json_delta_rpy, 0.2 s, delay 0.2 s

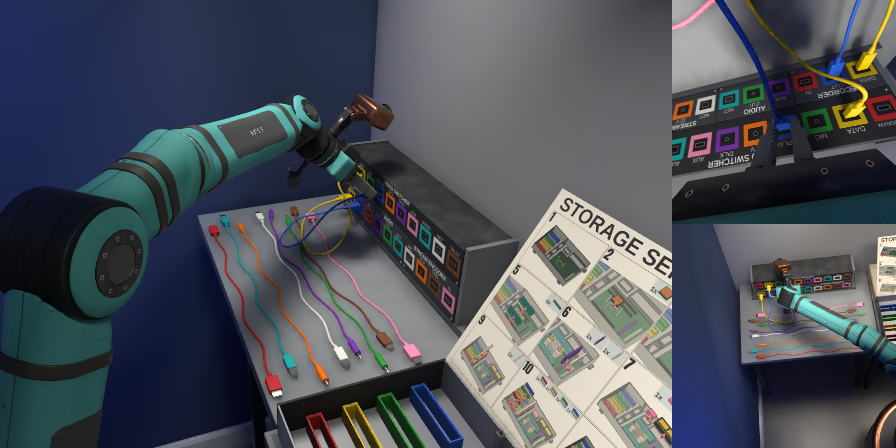R 947 -184 137, 43 -56 -71, 80 60 0, 19. Camera -97 -401 641, 85 23 -48, 27 -96 2

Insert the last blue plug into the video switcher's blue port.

{"arm": {"position": {"x": 3.2, "y": -3.6, "z": 0.2}, "grip": 0.00}}
